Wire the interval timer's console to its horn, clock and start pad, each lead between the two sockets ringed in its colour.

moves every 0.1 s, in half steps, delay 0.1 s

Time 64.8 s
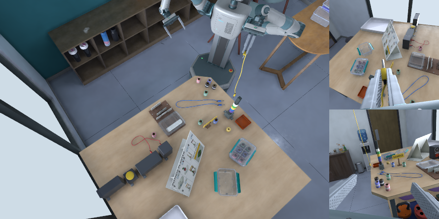C566 R529873599548521415415533460128e523778652 L630792479469564430409501541013e725791528

B486476502
B489482501
B493487501
B496493500
hold
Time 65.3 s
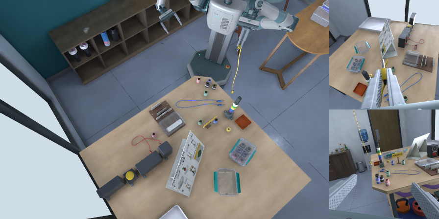C566 R522872611549521415415533459128e516778663 L624792491470564430408501540013e719791541

B502498500
B506495501
B509492502
B512489502
B516486502
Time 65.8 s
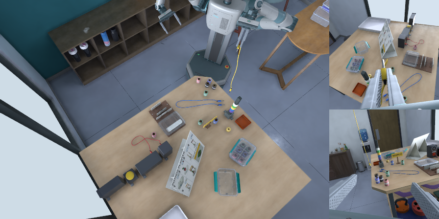C566 R519872609549521415415533459128e511778662 L622792490469564430408500540013e714791540

B519483502
B522481503
B525479503
B528476503
B530473504
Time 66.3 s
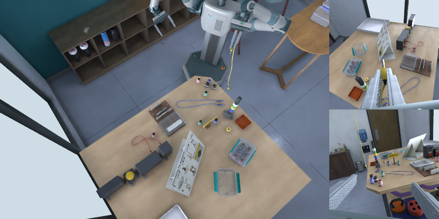C566 R506872604549521416415533458128e499778657 L610792485470564429408500539013e703791537

B533471505
B536469505
B538467505
B540465505
B543463505
